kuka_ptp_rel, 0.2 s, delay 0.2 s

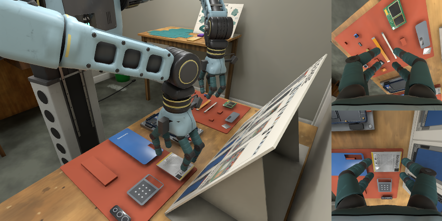R joints 91 38 -112 99 -92 69 -105, 464 -151 53, -1 -1 -100, 97 -23 0, 61, tips 19 -39 131, 19 39 131, -19 39 131, -19 -39 131. L joints 104 41 -124 105 -84 65 17, 444 181 73, -4 1 -100, 75 -66 -4, 26, tips 19 21 131, 19 -21 131, -19 -20 131, -19 21 131. Torso joints 682. Base. Camera 626 -497 405, -41 76 -51, 88 47 -2

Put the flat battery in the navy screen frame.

R: PTP_REL {A1 -0.06, A2 -0.01, A3 -0.03, A4 -0.02, A5 -0.06, A6 -0.07, A7 0.01}
R: GRIP(61.7)
L: PTP_REL {A1 -0.47, A2 -0.43, A3 -0.85, A4 -4.99, A5 2.02, A6 -0.95, A7 1.78}
L: GRIP(25.4)
